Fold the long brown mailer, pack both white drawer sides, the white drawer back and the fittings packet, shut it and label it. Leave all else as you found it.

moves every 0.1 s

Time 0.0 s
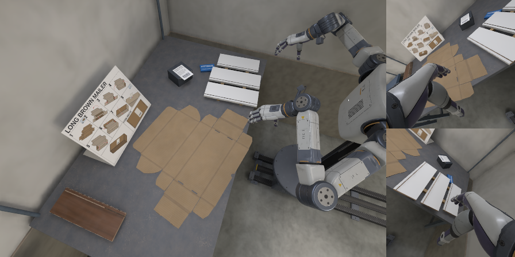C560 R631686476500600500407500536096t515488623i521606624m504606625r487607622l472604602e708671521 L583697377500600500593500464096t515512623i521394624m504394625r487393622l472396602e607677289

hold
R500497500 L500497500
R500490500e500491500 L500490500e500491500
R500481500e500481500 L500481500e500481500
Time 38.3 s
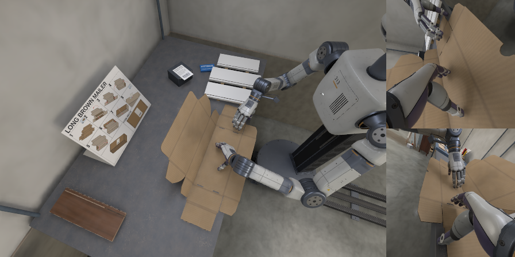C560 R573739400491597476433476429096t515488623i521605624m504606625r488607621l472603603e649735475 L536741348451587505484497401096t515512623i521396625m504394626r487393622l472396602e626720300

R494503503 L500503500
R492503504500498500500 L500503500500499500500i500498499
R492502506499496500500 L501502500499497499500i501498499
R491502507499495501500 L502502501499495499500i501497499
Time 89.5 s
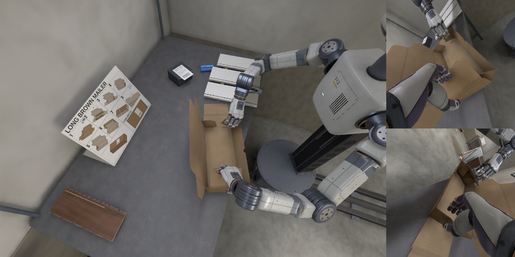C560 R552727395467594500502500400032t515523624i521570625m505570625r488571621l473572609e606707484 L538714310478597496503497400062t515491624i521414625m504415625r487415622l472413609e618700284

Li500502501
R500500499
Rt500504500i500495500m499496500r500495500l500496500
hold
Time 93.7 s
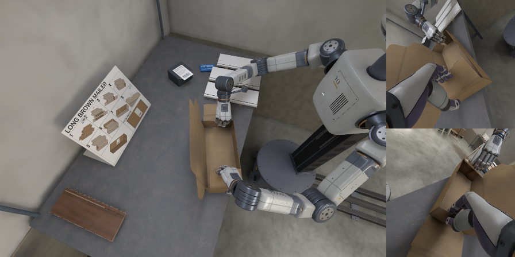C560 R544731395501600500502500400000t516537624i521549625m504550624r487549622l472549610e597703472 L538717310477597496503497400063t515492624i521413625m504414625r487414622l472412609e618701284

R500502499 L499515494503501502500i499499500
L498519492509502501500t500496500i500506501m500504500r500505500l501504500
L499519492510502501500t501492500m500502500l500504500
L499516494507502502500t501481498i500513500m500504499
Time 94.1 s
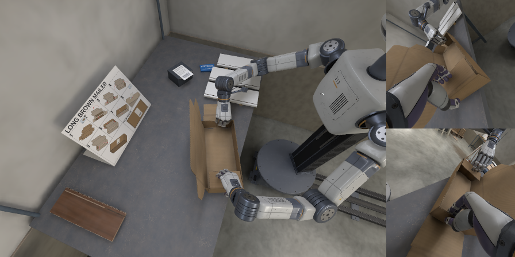C560 R544731395501600500502500400000t516537624i521549625m504550624r487549622l472549610e597703472 L537722308475597508501508400057t515487624i520412625m504417625r487418622l473416610e621704284

L499514495505502503500t502472495i500518499m500507499
L499514495504501503500t501479496r500504500l500504500
L499516495503501503500t501481495i501521498m500509499r500507500l500507500
L499518495502501503500t501489498i501519499m500504500
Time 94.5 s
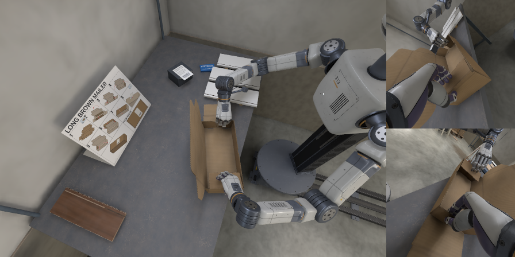C560 R545730395501600500502500400000t516537624i521550625m504550624r488548622l472549610e597703472 L537724307470594516498516401036t515469622i520414625m504422624r487423622l472421610e623706284

L499520496501501503500i501520498m500506500r500506500l500505500
L499522496499500503500t501493498
Rt502530486i498482492m500495498r501494497 L499522496498500501500t501494499i501519499l500502500
Lt501495499
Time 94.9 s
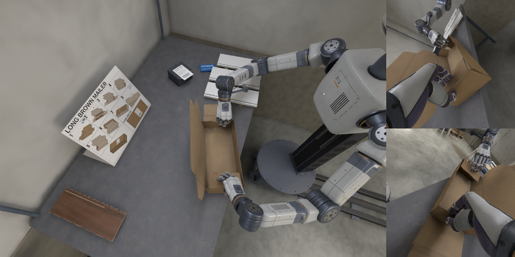C560 R545730395500600500502500400000t516537624i521550625m504549624r488548622l472549610e597703472 L537725307464591519496519402036t514469622i519414625m503422625r488427622l472425610e625708284

Lt502497500i501518499m501505500
hold
Rt501523490i498487494m501497498r501496498 Lt501498500i502517499
Rt500508497i499496498m500499499r500499499 Lt501499500l500501500
Rt500499500i501501500m500501500r500501500l500501500 Li502516499r500501500
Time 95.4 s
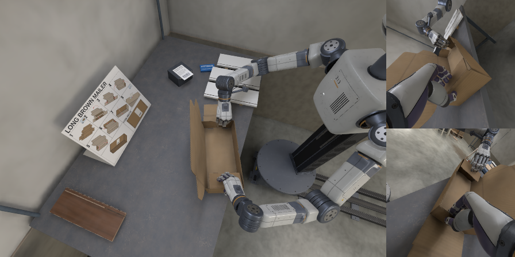C560 R545730395500600500502500400000t516537624i519550625m504549624r487548621l472549610e597703472 L537725307464591520496520402037t515470622i519414625m503422625r488427622l472425610e625708284

Rt500497500i501503501m499503500r500503500l500504500 Lt501500500m501504500
Rt500495500i501505501m500505500r500504500l499505500 Li502515499
Rt500484500i501520500m500514500r500517500l499520501 Lt501500500
Ri500518500m500518501r500523501l499517500
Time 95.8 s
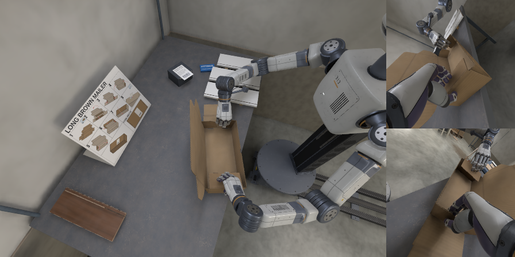C560 R545731395500600500502500400011t516530624i521557626m504556624r487554621l472557610e597703472 L537725307464591521495520402037t515471622i519415625m503423624r488428622l472426610e625708284

Rt499493500m500513501r500517500
Ri499505499m500508501l501506499
Rl501505499
hold
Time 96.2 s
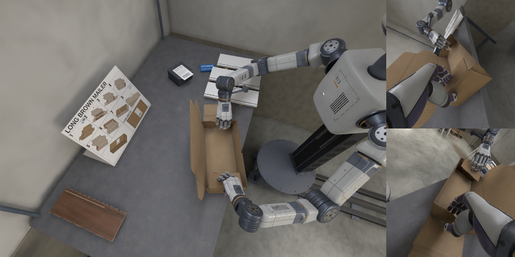C560 R545731395500600500502500400033t515523624i521570625m503570625r487571621l472571609e597703472 L537725307464591521495520402038t515471623i519415625m503423624r488428622l472426610e625708284

hold
R497499498501500501500
R496487498501500506500
R493476498500500512500
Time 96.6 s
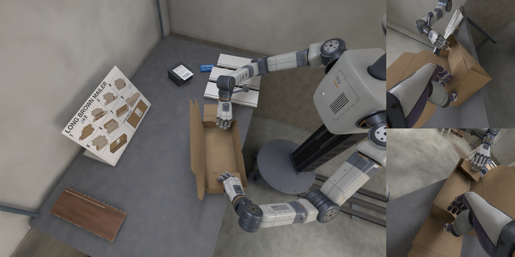C560 R545728395497600501502501400033t515523624i521571625m503570625r487571621l473573609e597702473 L537725307464591521495520402038t515471623i519415625m503423624r488428622l472426610e625708284

R483478497499500515500
R472488496500500515500
R466501494500500515500
R467512494500500515500 Lt501500500
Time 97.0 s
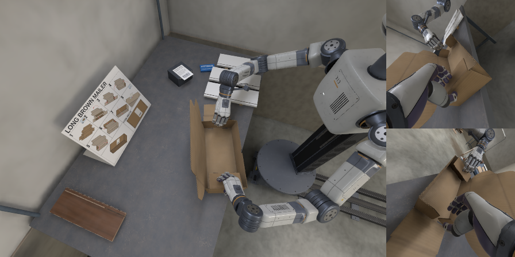C560 R535722394475597500502500400033t515523624i521571625m503570625r487571621l473573609e596700473 L537725307464591521495520402038t515471623i519415625m503423624r488428622l472426610e625708284

R476525497500500515500
R485532498500500515500
R493525499500500510500 Lt500499500
hold
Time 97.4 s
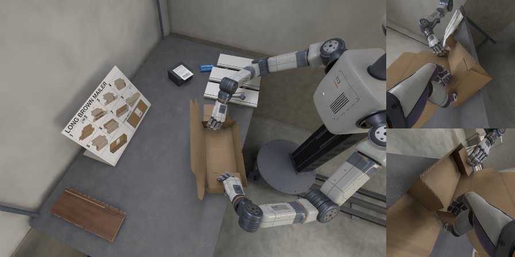C560 R528731394457590500501501400033t515523624i521571625m503570625r487571621l473573609e600705474 L537725307464591521495520402038t516472623i519415625m503423624r488428622l472426610e625708284

hold
Rt500505500i500496500m501495500r500495500l500495500
hold
Rt500505500i500496500m500495500l500495500
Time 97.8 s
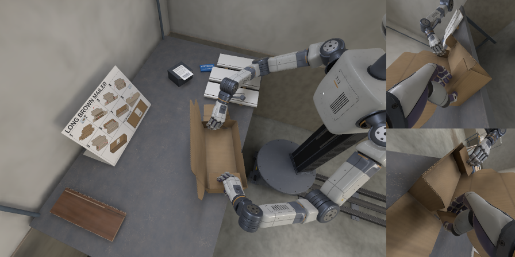C560 R528731394456590500501500400026t515526624i521568625m504567625r487567621l473570609e600706474 L537725307464591521495520402038t516472623i519415625m503423624r488428622l472426610e625708284

Rt500504500i500496500m500495500r500495500l500495500 Lt500500501i502514500
Rt500504500i500496500m500495500l500495500
Rt500504500i500496500m500495500r500495500l500496500
Rt500504500i500496500m500495500r500495500l500496500 Ll500501500
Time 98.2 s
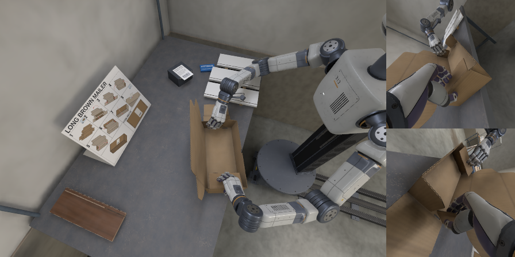C560 R528731394456590500501500400016t515531624i521563625m504561625r487562621l473564609e600706474 L537725307464591521495520402038t515472624i519415625m503423624r488428622l472426610e625708284

Rt500504500i500496500m500495500r500495500l500496500 Lt500502500i502513500r500501500
Rt500504500i500496500m500495500r500495500l500496500 Lt500503500m501503501
Rt500504500i500495500m500495500r500495500l500496500 Lt500504500i502512500r500496500l500496500
Rt500504500i500495500m500495500r500495500l500496500 Lt500508501i501511500m501502501r500495500
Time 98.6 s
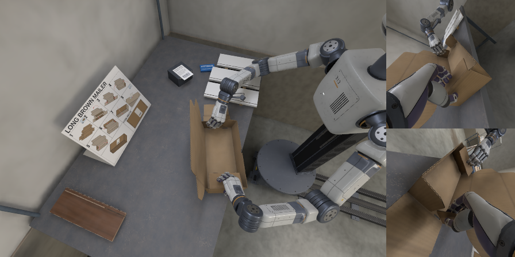C560 R528731394456590500501500400006t515536624i521558625m504555625r487556622l473559609e600706474 L537725307464591521495520402041t515475624i519415625m503423624r488428622l472426610e625708284

Rt500504500i500495500m500495500r500495500l500496500 Li502513500m501503501
Rt500504500i500495500m500497500l500496500 Li502515500
Rt500501500m500499500r500497500l500495500 Li502517500m502504502
Rt501512496i500495498m500496498r500496500l500494500 Li502519500
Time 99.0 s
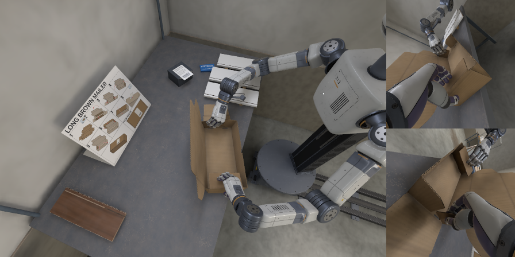C560 R528731394456590500502500400001t515537625i521553626m504552626r487552622l473554609e600706474 L537725307464591521495520402047t515481625i519415626m503423625r488424622l472423610e625708284

R497503498t503524490i499490495m500493496r501496498 Li502521499
Rt504532483i499486492m501491494r501494498 Li502522498m502504501
Rt504530485i499486493r502494497 Li502523497
R498503498500501500500t504530485i499484493m501489495 Li502524496
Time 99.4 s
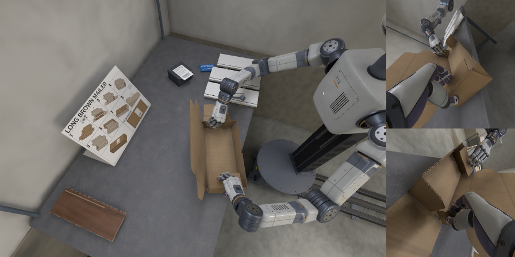C560 R528731394456590500502501400000t516541624i520553625m504552625r487551622l472550609e600706474 L537725308464591521495521402046t515481625i520417626m504424625r488424622l472423610e625708284

R501505498500501504500l501498499 Li502525496
R504508498500501508500 Li501526495
R506510498500500511500 Li501527495
R507513498500500511500 Li501528494
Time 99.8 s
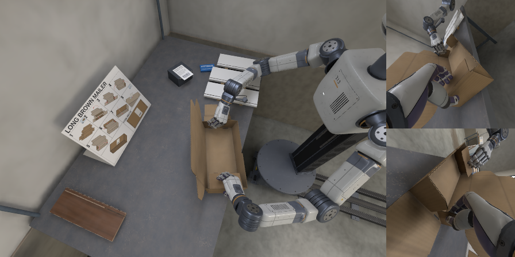C560 R529732393446584499501500400000t514541624i517553625m503552626r488551622l472550609e603708477 L537725308464591521496521402044t515481625i521419626m505427625r488424622l472423610e625708284

R506515499500500508500 Li501528494m500500501
R506517499500500505500m502489494l501500500 Li500529494
R503517499 Li500529493m500498501
Li500530493
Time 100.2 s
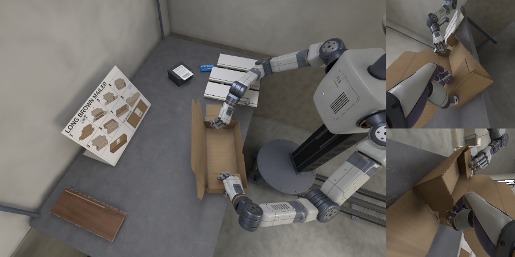C560 R531732393437578498501499400000t512541623i517553625m502552626r488551622l472550609e607711479 L537725308464591521496521402043t515481625i521420625m504427626r488424622l472423610e625708284

Li500530493m500498501
Li500531492m500498500
hold
Li501532492
L497519493i501532492
L498511497491499498500i501532492
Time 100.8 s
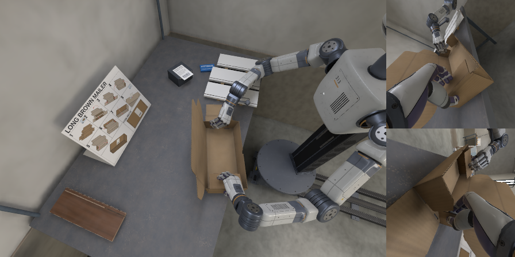C560 R531732393437578498501499400000t512541623i517553625m502552626r488551622l472550609e607711479 L538725308465591521496521402044t515481625i520421625m504424626r488424622l472423610e625708284

L499501502488500498500
L500494503486499498500
R501515500 L500489503487497499500t500501499i501522493m500498499r500497500l500497500
L500490502490497500500i500508497
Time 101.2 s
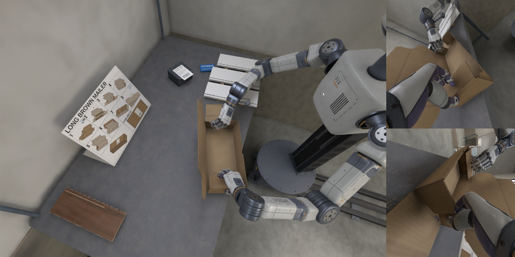C560 R532734392439579499502500400000t514541623i516553625m502551626r488550622l472550609e608712479 L538721310466594507498506400031t515483625i521450619m504424626r488424622l472422610e624707283

Rm502491495r500497499 L500490502493497500500t499503500i501495503m500497500r500497500l500496500
L503494500496493500500t500504500i501482506m499496500r500497500l500496500
L506498498499487501500t500503500i500474506
L507502497500484501500t500505500i499475504m499493500r500495500l500496500
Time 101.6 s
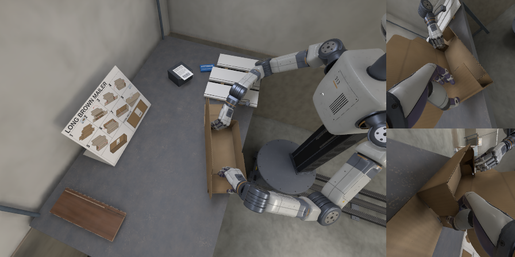C560 R532735392438579499502500400000t514541623i516554625m503551625r488550622l473550609e608712480 L539718310465594497509500400044t515487624i522435624m504420625r487420622l472417610e626707282

L508502498500483501500t500502500i499481501m500498500r500498500l500499500
L508502499500483501500t500505500i499482500m500495500r500494500l501496500
Rt504529485i503483492m502491496 L508502499499483501500i499486499r500496500
L508501499499483501500t500506500i499486499m500494500r500494500l501496499
